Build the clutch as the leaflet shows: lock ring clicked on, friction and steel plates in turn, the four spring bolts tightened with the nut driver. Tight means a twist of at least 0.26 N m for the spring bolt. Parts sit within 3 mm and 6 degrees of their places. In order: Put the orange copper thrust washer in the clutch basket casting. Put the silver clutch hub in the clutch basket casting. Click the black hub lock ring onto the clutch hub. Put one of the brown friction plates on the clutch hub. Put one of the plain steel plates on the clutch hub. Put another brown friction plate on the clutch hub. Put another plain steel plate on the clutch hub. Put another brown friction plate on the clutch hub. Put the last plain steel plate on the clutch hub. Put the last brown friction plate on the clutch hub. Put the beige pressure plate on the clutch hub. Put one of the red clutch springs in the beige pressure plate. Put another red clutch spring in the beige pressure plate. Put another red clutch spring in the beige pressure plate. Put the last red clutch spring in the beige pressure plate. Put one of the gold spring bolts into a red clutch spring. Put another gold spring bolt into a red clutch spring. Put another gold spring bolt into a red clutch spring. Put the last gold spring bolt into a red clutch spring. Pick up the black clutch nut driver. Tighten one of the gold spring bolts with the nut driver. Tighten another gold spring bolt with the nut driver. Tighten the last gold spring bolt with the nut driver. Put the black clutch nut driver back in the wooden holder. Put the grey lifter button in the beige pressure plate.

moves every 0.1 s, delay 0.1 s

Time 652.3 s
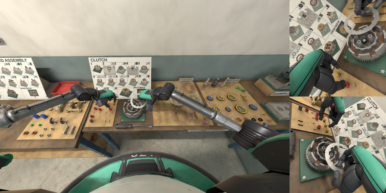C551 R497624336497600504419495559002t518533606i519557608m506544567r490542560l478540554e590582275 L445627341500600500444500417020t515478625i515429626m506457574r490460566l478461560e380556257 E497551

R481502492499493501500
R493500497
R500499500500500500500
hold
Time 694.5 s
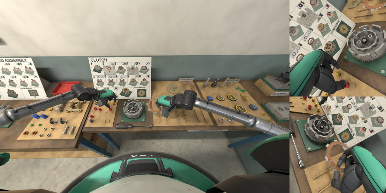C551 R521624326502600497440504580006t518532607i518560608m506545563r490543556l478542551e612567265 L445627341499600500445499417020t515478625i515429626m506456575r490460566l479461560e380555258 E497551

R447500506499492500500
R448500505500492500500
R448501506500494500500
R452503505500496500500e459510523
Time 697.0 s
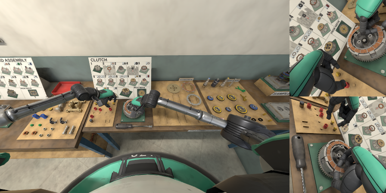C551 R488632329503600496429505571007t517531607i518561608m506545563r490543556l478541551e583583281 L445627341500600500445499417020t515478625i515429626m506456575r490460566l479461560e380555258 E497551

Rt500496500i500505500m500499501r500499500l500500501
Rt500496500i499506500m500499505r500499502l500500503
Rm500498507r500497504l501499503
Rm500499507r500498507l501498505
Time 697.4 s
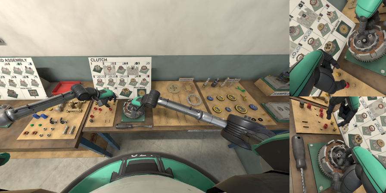C551 R488632329503600496429504571013t517527607i518566608m506544566r490542557l478541553e583583281 L445627341500600500445499417020t515478625i515429626m506456575r490460566l479461560e380555258 E497551

Rm500500506l501499503
Rr500500504
Rm500501503r500500502l500500502
Rr500500502
Rr500500502
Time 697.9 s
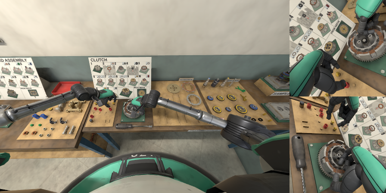C551 R488632329503600496429504571014t517526607i517567608m506544573r490540564l478540557e583583281 L445627341500600500445499417020t515478625i515429626m506456575r490460566l479461560e380555258 E497551

Rt500501500l500500501
R502498501t500499500i500501500m500500501l501500501
R509487502
R518476504
R533481506l500499501
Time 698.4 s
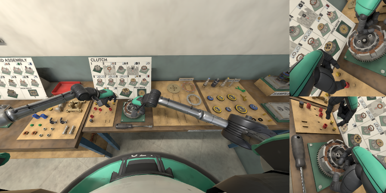C551 R490630330503600496429505571015t517526607i517568608m506544575r490540566l479540559e584582281 L445627341500600500445499417020t515478625i515429626m506456575r490460566l479461560e380555258 E497551

R547493508
R553501509499501500500
R554503510500503500500
R553505510500508500500
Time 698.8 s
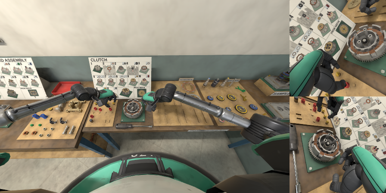C551 R507625333503600496430504571016t517525607i517568608m506544575r490540566l479539560e598575276 L445627341500600500445499417020t515478625i515429626m506456575r490460566l479461560e380555258 E497551

R553507510500512500500
R552509509500514500500
R552509509501515500500
R552509510501515500500
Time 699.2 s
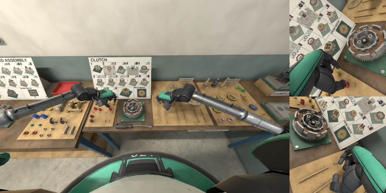C551 R530628337502600496441504581016t517525607i517568608m506544575r490540566l479539560e610568267 L445627341500600500445499417020t515478625i515429626m506456575r490460566l479461560e380555258 E497551

R553509510501514500500e517480485
R553509510501514500500
R552509510501514500500
R552510510501515499500
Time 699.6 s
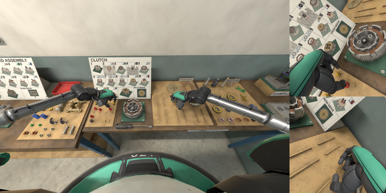C551 R552632342500600498460502591016t517525607i517568608m506544575r490540566l479539560e617561260 L445627341500600500445499417020t515478625i515429626m506456575r490460566l479461560e380555258 E497551

R552509509501515499500
R552509509501514500500
R553509510501514500500
R553509510501515500500
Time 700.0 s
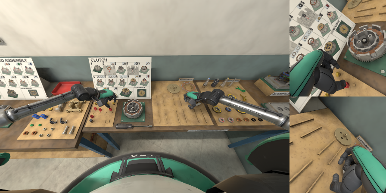C551 R574636346500600499480501598016t517525607i517568608m506544575r490540566l479539560e621555256 L445627341500600500445499417020t515478625i515429626m506456575r490460566l479461560e380555258 E497551

R549508509501514500500
R531505505501508500500
hold
R500500500500501499500
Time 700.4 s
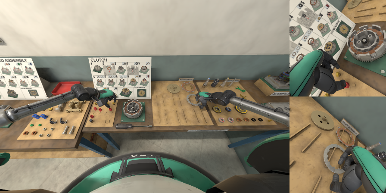C551 R593640350499600500498500600016t517525607i517568608m506544575r490540566l479539560e622554254 L445627341500600500445499417020t515478625i515429626m506456575r490460566l479461560e380555258 E497551

hold
hold
R497507503
R496515505
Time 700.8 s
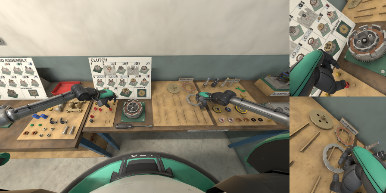C551 R593640350500600500499500600016t517525607i517568608m506544575r490540566l479539560e622554254 L445627341500600500445499417020t515478625i515429626m506456575r490460566l479461560e380555258 E497551

R497517504
R499514501
R499508500
hold
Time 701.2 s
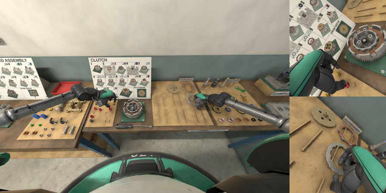C551 R592646351500600499499501600016t517525607i517568608m506544575r490540566l479539560e620559256 L445627341500600500445499417020t515478625i515429626m506456575r490460566l479461560e380555258 E497551

R500500500
Rt500503500i500497500
Rt500505500i500494500
Ri501494500
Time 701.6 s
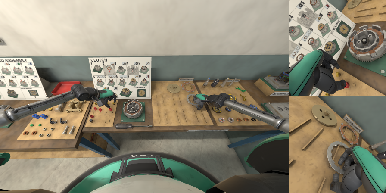C551 R592647351500600500499500600014t517527607i517567608m506544575r490540566l479539560e619559256 L445627341500600500445499417020t515478625i515429626m506456575r490460566l479461560e380555258 E497551

Ri501494500
Rt500502500i501494500
Ri500494500
Rt500502499i500494499
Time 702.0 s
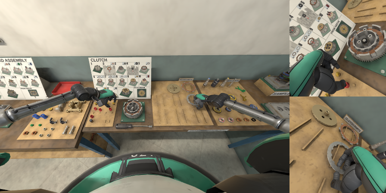C551 R592647351500600500499500600005t517531607i518559609m506544575r490540566l479539560e619559256 L445627341500600500445499417020t515478625i515429626m506456575r490460566l479461560e380555258 E497551

Ri500499499
Ri501497498m500500499
Rt501504498i501495497m500500497r500500497l501501498
R500499500t501505497i501493496
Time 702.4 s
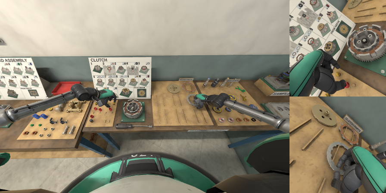C551 R592647351500600500499500600004t517532606i519557608m507544574r490540566l479539560e619559256 L445627341500600500445499417020t515478625i515429626m506456575r490460566l479461560e380555258 E497551

R500495500t500502499i500497499m500500497r500500497l501500497
R500490500501501500500m500500497r500500497l500500498
R501481500504501500500m500500497l500500498
R501477499506500500500i501497498m500500497r500501498l500501498
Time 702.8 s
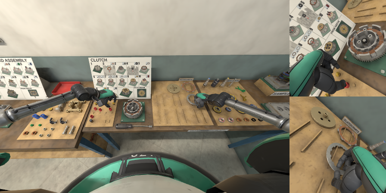C551 R592644351500600501499499600002t518533606i518557608m507544570r490540562l479539556e620558255 L445627341500600499445499417020t515478625i515429626m506456575r490460566l479461560e380555258 E497551

R500483499
hold
hold
hold
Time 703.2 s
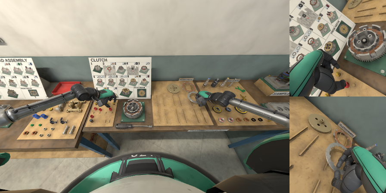C551 R592638351500600506499494600002t518534606i519557608m507544568r490541561l479540555e622554253 L445627341500600500445499417020t515478625i515429626m506456575r490460566l479461560e380555258 E497551

hold
R481488496501499500500
R462477493500497500500
R451478492500492500500
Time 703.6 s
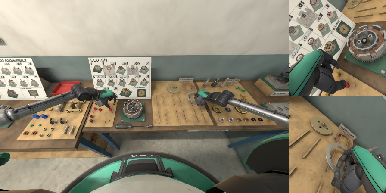C551 R587635350500600506498494600002t518534606i519557608m507544568r490541561l479540555e622554253 L445627341499600499445499417020t515478625i515429626m506456575r490460566l479461560e380555258 E497551

R449486491499488500500
R447491491499486500500e495508509
R448491492499485500500
R448491492499485500500
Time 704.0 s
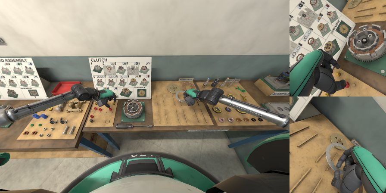C551 R563629346499600505478495597002t518534606i519557608m507544568r490541561l479540555e620557256 L445627341500600500445499417020t515478625i515429626m506456575r490460566l479461560e380555258 E497551

R448492490499486500500
R447491491499486500500
R447491491499485500500
R449492491499485500500
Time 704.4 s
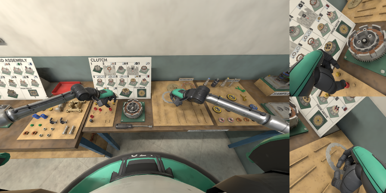C551 R543626343499600503461497592002t518534606i519557608m507544568r490541561l479540555e616563261 L445627341499600500445499417020t515478625i515429626m506456575r490460566l479461560e380555258 E497551

R450494491499485500500
R453497492499483500500
R455498493499482500500
R456499493499482500500e479509522
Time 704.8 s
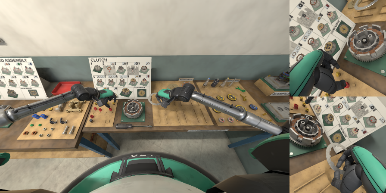C551 R522624339499600502440498580002t518534606i519557608m507544568r490541561l479540555e608570268 L445627341499600500445499417020t515478625i515429626m506456575r490460566l479461560e380555258 E497551

R457500492499482500500
R457500492499481500500t501500500i500496497
R456500493499482500500
R455501493500485500500
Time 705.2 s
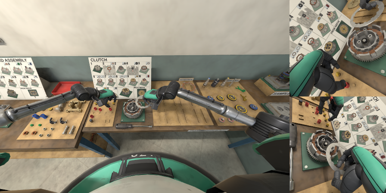C551 R503624335500600500421500561002t518533606i518557608m507544568r490541561l479540555e598574277 L445627341500600500445499417020t515478625i515429626m506456575r490460566l479461560e380555258 E497551

R457502492500489500500
R473502495500494500500
R490501498
hold
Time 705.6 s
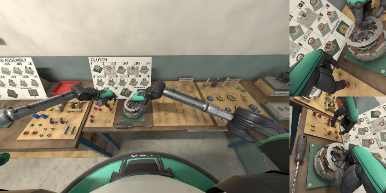C551 R489625333501600500413501549002t518533606i518557608m507544568r490541561l479540555e587577284 L445627341500600500445499417020t515478625i515429626m506456575r490460566l479461560e381555258 E497551

R502499500500500501500
R501499500
hold
R499501500
